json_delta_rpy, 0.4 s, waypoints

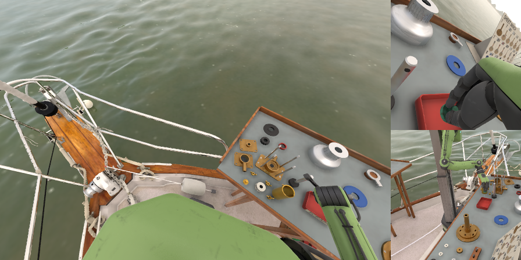R 366 -484 119, -6 -16 -99, 50 -86 11, 4, tips 15 35 124, 24 54 125, 6 55 125, -10 41 57. Base. Camera 116 23 772, 52 19 -83, 34 -94 0

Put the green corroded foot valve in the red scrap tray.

{"arm": {"position": {"x": -9.7, "y": -63.9, "z": -31.1}, "rotation": {"roll": -0.7, "pitch": -0.9, "yaw": -12.4}, "grip": 0.00, "thumb": {"thumb_x": 0.7, "thumb_y": 6.9, "thumb_z": -1.8}, "index": {"index_x": -0.6, "index_y": -3.6, "index_z": -0.7}, "middle": {"middle_x": 0.5, "middle_y": -4.2, "middle_z": -1.7}, "ring": {"ring_x": 0.0, "ring_y": 0.0, "ring_z": -0.1}}, "base": {"forward": 0.1, "left": 0.0, "turn_left": 0.0}}
